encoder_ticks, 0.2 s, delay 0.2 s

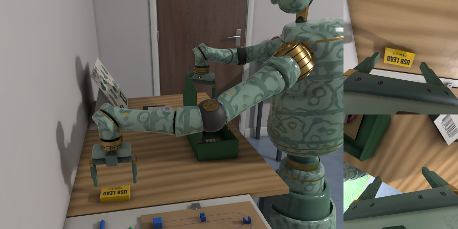R joints 78 17 -72 95 118 -129 35, 472 -44 132, -1 0 -100, 100 -9 -1, 110. L joints 60 53 -35 47 95 -110 -39, 515 588 57, 1 0 -100, -85 -53 0, 110. Torso joints 305. Base. Camera -5 1208 595, 42 -82 -38, -90 -45 -3
2934,2240,1230,3131,3389,576,2444,110,2730,2652,1651,2585,3124,800,1601,110,305,0,0,2048

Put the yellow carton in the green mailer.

2934,2240,1230,3130,3389,576,2443,110,2727,2643,1654,2544,3098,842,1546,110,305,0,0,2048
